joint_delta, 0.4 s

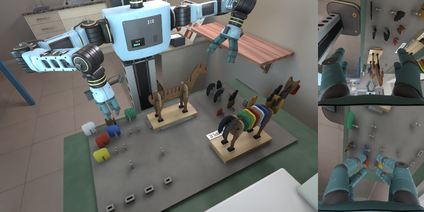R joints 89 68 -81 115 93 -97 32, 430 -274 988, 1 1 -100, 96 27 1, 20, tips 18 -18 131, 19 18 131, -19 18 131, -19 -17 131. L joints 97 100 -83 127 -62 87 38, 340 303 1036, 6 -42 -91, 99 14 0, 112, tips 19 66 131, 19 -66 131, -19 -66 131, -19 66 131. Torso joints 678. Base. Camera 922 -252 1419, -69 25 -68, 40 91 -7

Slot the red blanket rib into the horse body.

R418573466450437583339499t500500500i500500500m500500500r500500500 L500499500500499500500500 B500500500
